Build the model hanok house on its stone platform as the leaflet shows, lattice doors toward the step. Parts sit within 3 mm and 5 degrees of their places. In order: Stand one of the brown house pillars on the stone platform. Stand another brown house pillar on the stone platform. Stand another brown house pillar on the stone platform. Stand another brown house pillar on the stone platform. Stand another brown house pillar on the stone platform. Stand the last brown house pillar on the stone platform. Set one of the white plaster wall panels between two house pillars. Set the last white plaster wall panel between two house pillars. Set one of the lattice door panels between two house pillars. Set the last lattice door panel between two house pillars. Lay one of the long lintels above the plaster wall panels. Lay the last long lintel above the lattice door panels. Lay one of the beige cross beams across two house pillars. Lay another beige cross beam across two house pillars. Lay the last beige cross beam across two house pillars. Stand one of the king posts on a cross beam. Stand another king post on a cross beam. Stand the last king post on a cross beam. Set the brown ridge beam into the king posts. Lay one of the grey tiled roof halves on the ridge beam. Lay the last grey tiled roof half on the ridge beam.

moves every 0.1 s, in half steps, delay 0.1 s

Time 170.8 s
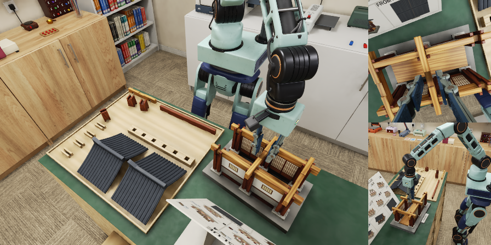C546 R546631343499600500426500568029e540518419

hold
hold
R498500501498500501471
hold
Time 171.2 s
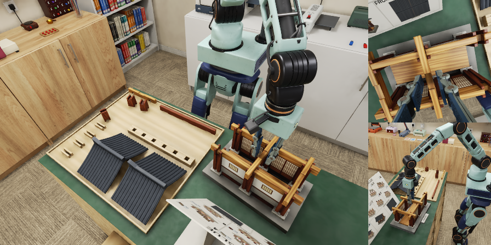C546 R546633342499600499426500568029e540519418

R500500500
hold
hold
hold
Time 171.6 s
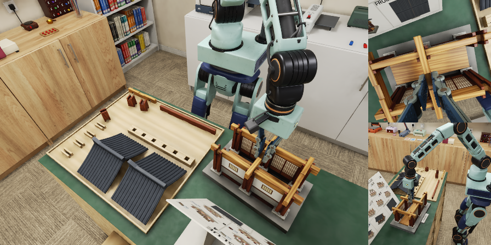C546 R546633342499600499426500568011e541518419

hold
hold
R500498500
R501496502
R501494502
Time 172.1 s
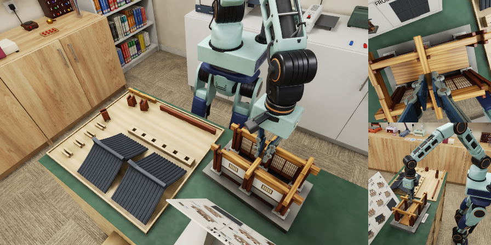C546 R546632342499600499426500568011e541518419

hold
R501502502
R501506502
R501508502
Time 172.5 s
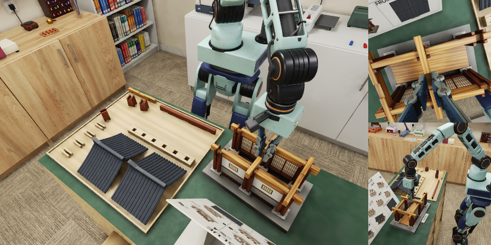C546 R547632343499600499426500568011e541518419

R500510500
R500510500
R500510500
R500508500
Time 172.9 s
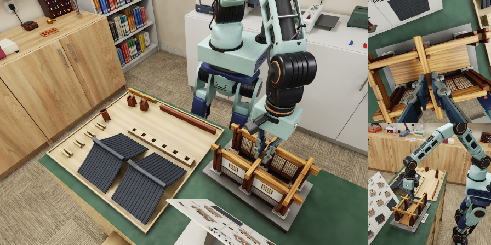C546 R547634343499600499426500568011e541519418

R500508500
R500506500
hold
hold
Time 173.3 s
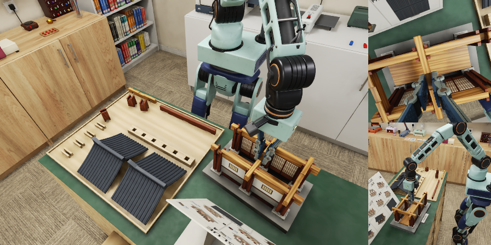C546 R547636343499600499426500568011e541519418

hold
R500500500502500499515
hold
hold
hold
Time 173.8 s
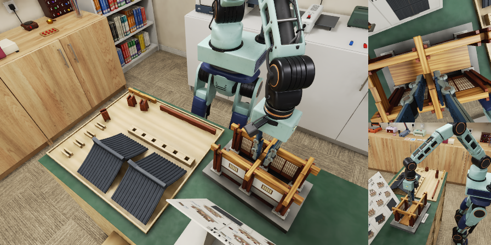C546 R547636343499600499426500568026e541519417

hold
hold
R498476501
R497454502
R488454514497506500503
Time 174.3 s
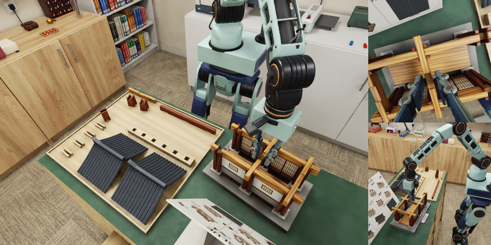C546 R547634343499600500426500568026e541519418

R474470529500514500500
R454482549500522500500
R439488565500528500500
R430494577500532500500
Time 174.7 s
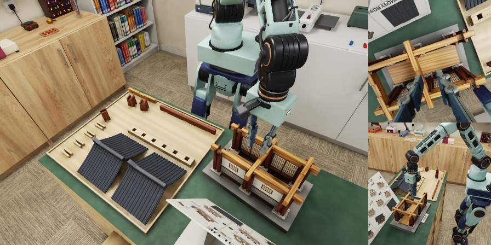C546 R541627349499600499433501574029e539512426

R429498580503530500500
R427504579503528500500
R425506580500528500500
R425508580500528500500
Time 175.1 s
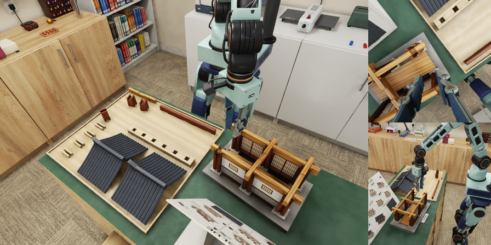C546 R525626366499600499452501588029e535505437

R428508581503526500500
R427512579503526500500
R427512579501526502500
R427514579501524502500
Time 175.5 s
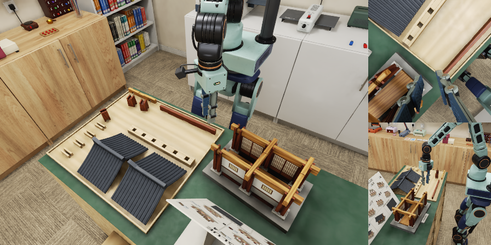C546 R509628383499600499471501596029e531500446

R428514581501524502500
R427516579500526500500
R427516579500526500500
R427518579503524500500
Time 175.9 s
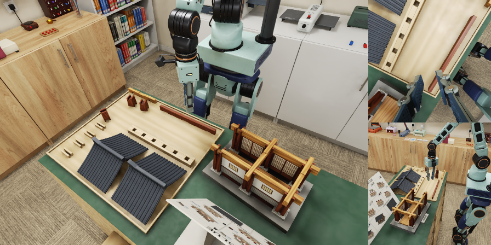C546 R493631401499600498489502599029e527498453

R428518578503524500500
R428520578501526502500
R428522578500526500500
R428522578500524500500
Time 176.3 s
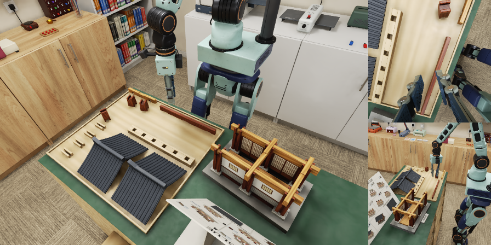C546 R477636418499600499509501600029e521499455

R428524578501526502500
R428526578501528502500
R429526575501526502500
R428530578501528502500
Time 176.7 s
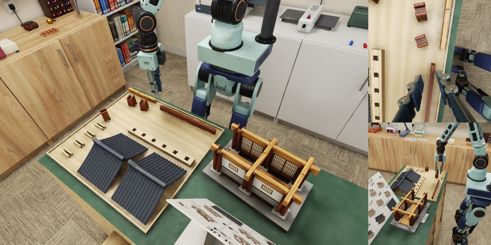C546 R461641435500600499528501596029e511501455

R430532577500528500500
R434536572500530500500
R440540564501530502500
R457540547501522502500
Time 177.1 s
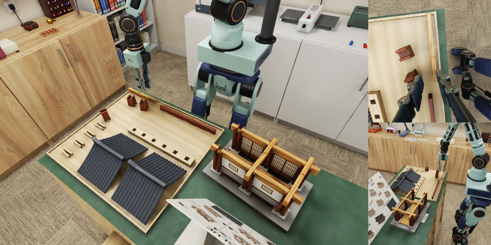C546 R445648452500600499548501588029e497507456

R473536530501514502500
R488522514
R495506504500502503500
hold
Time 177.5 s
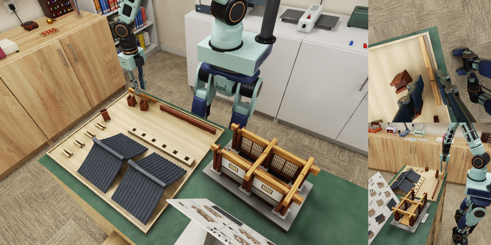C546 R439655459500600500558501581029e488513457

hold
R503510500
R503522500502500499500
R503528500
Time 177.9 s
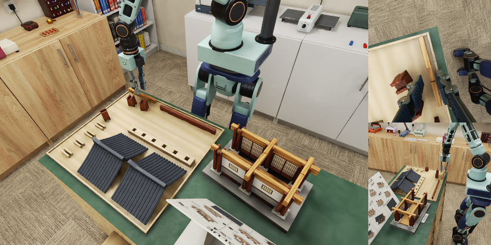C546 R439656459499600499558501581029e488513457

R500528500
R501524502
R500518500
hold
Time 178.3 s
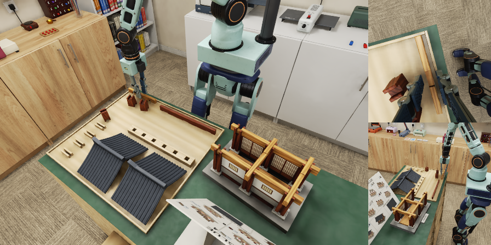C546 R439662460499600500558500581029e484516456

R500502500
hold
R500500500500500500471
hold
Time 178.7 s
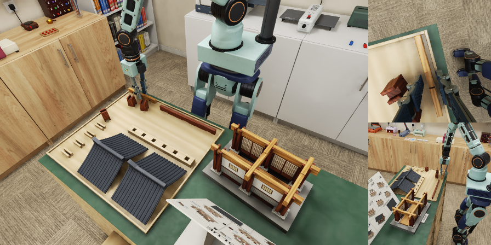C546 R439663460499600500558501581029e483517456

hold
hold
hold
hold
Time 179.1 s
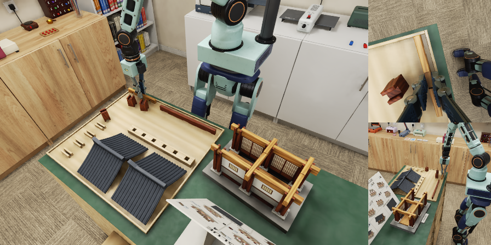C546 R439663460499600500558500581011e483517456

hold
hold
R503478498
R507458492500498500500
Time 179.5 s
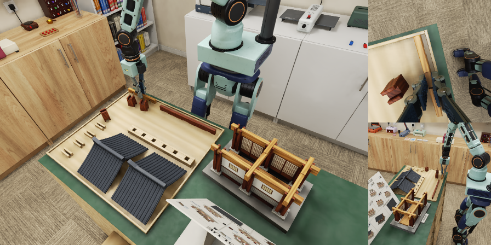C546 R439663460499600500558500581011e483517456

R517452480500488500500
R529456466500478500500
R546454448500472500500
R558452434500468500500
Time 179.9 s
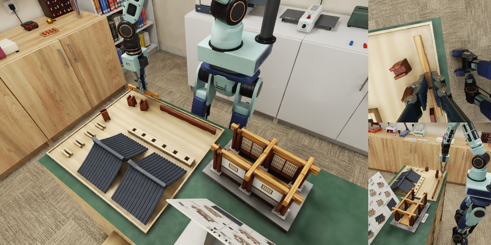C546 R444652454499600499549501587011e492511456

R565456427502466499500
R567460426502466499500
R567464426500468497500
R567466423499470498500
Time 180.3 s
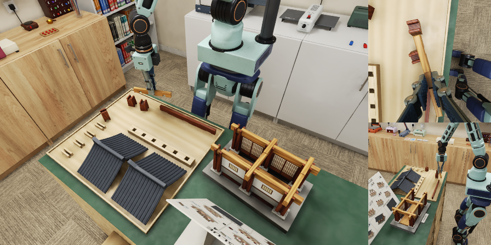C546 R458643438498600500526500597011e507503454

R567468423499470498500
R567468423500470500500
R567470423500470500500
R569472422499472498500
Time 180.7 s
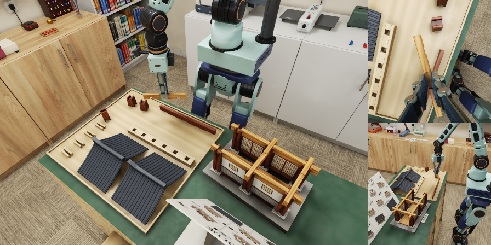C546 R473636421498600500503500600011e519499455

R567472423499472498500
R567474423499470498500
R569476422499470498500
R569478422499472498500
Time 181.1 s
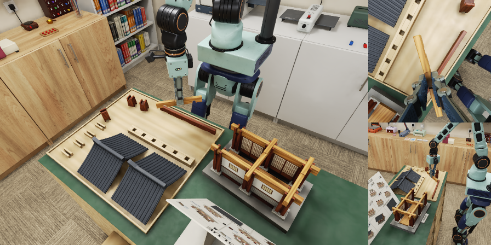C546 R488630404499600500481500598011e526498455

R569478419500470500500
R569480419500468500500
R571482420499468498500
R571486420499468498500
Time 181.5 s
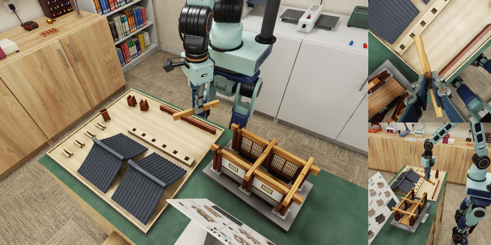C546 R504625387498600500459499591011e530499450

R571488420499468498500
R571492420499466498500
R560500430499466498500
R552508442499468498500
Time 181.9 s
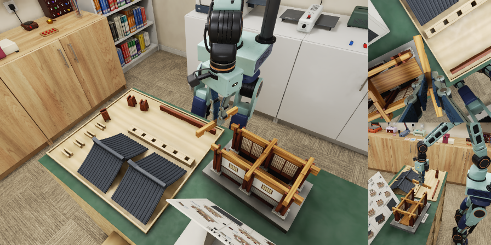C546 R519623370499600500437500578011e532502442

R536516458497478500500
R523522473498486501500
R510514487
hold
